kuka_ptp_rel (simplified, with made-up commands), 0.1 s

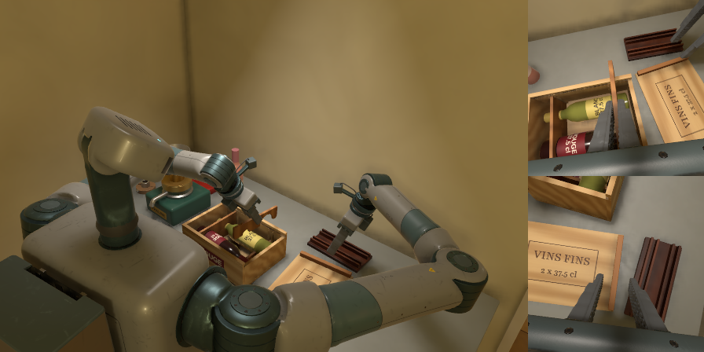R joints 83 43 -83 92 -83 77 -39, 661 -197 104, 2 33 -94, 100 -7 0, 44. L joints 81 25 -74 130 -122 102 82, 556 29 184, 52 -14 -84, -26 -97 0, 7. Torso joints 699. Base. Camera -282 -459 894, 76 42 -50, 50 -87 3

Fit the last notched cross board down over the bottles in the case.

L: PTP_REL {A1 -0.02, A2 0.28, A3 -1.27, A4 0.27, A5 -0.72, A6 -0.74, A7 0.69}
L: GRIP(0.1)
